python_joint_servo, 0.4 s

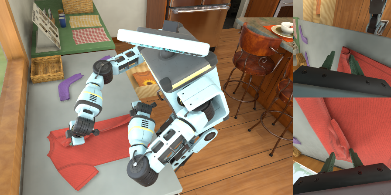R joints 110 -11 -105 56 -117 94 -115, 591 12 843, 34 -45 -83, 0 88 -48, 45. L joints 87 24 -97 137 40 -59 117, 236 -71 842, -1 -67 -75, 0 75 -67, 45. Torso joints 406. Base. Camera 511 782 1741, -28 -70 -65, -94 33 5
right.servo_j([1.919, -0.198, -1.828, 0.975, -2.039, 1.641, -2.001])
right.gripper.move(0.045)
left.servo_j([1.510, 0.417, -1.701, 2.395, 0.692, -1.024, 2.040])
left.gripper.move(0.045)
torso.move(0.406)
base.move(0.000, 0.000, 0.000)

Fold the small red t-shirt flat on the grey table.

right.servo_j([1.932, -0.207, -1.811, 0.975, -2.029, 1.641, -1.997])
left.servo_j([1.548, 0.400, -1.691, 2.412, 0.744, -1.094, 2.056])
